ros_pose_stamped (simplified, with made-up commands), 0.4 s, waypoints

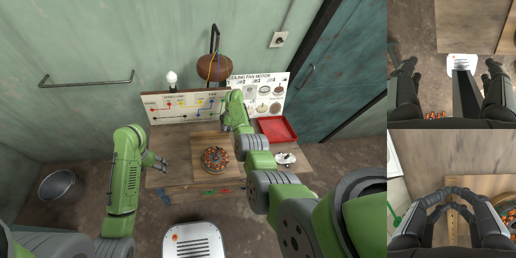R 642 -266 75, 0 0 -100, -100 1 0, 0, tips 18 -7 147, 18 8 147, -18 6 148, -18 -8 147. L 381 159 187, 0 0 -100, 0 -100 0, 126, tips 18 74 147, 18 -74 147, -18 -74 147, -18 74 147. Base. Camera 107 -8 829, 59 -6 -80, -11 -99 0
right_pose: {position: {x: 0.6422, y: -0.2663, z: 0.0747}, orientation: {x: -0.703, y: 0.711, z: 0.000, w: 0.001}}
right_gripper: {position: 0.0000}
right_thumb: {thumb_x: 0.0183, thumb_y: -0.0072, thumb_z: 0.1468}
right_index: {index_x: 0.0184, index_y: 0.0077, index_z: 0.1472}
right_middle: {middle_x: -0.0184, middle_y: 0.0062, middle_z: 0.1476}
right_ring: {ring_x: -0.0184, ring_y: -0.0077, ring_z: 0.1471}
left_pose: {position: {x: 0.3808, y: 0.1590, z: 0.1873}, orientation: {x: -1.000, y: 0.000, z: 0.001, w: 0.000}}
left_gripper: {position: 0.1261}
left_thumb: {thumb_x: 0.0184, thumb_y: 0.0740, thumb_z: 0.1466}
left_index: {index_x: 0.0184, index_y: -0.0741, index_z: 0.1465}
left_middle: {middle_x: -0.0184, middle_y: -0.0741, middle_z: 0.1465}
left_ring: {ring_x: -0.0184, ring_y: 0.0741, ring_z: 0.1465}
base: {forward: 0.0000, left: 0.0000, turn_left: 0.000}

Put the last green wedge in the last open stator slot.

right_pose: {position: {x: 0.6322, y: -0.2653, z: 0.1047}, orientation: {x: -0.741, y: 0.671, z: 0.000, w: 0.001}}
right_thumb: {thumb_x: 0.0183, thumb_y: 0.0192, thumb_z: 0.1284}
right_index: {index_x: 0.0184, index_y: -0.0302, index_z: 0.1193}
right_middle: {middle_x: -0.0184, middle_y: -0.0328, middle_z: 0.1182}
right_ring: {ring_x: -0.0184, ring_y: 0.0300, ring_z: 0.1190}
left_pose: {position: {x: 0.3806, y: 0.1596, z: 0.1879}, orientation: {x: -1.000, y: 0.000, z: 0.001, w: 0.000}}
base: {forward: 0.0004, left: -0.0003, turn_left: 0.000}
